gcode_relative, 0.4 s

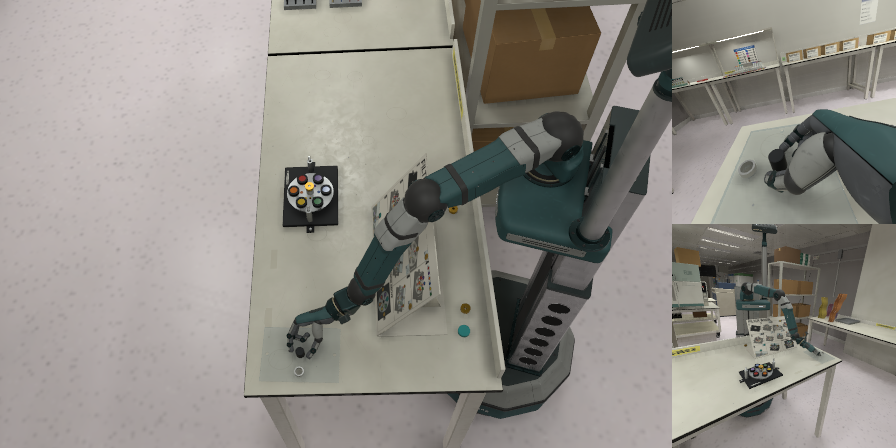R 557 513 921, 5 79 -61, 100 -6 1, 21, tips 15 22 124, 15 72 126, 6 43 74. Base. Camera 191 1030 2565, 21 -48 -85, -95 -31 -6

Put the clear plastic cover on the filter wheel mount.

G91 G1 X0.0 Y0.0 Z0.0 A0.0 B0.0 C0.0 S12.3
M100 (thumb) -0.1 5.7 0.0
M100 (index) 0.2 -7.5 0.1
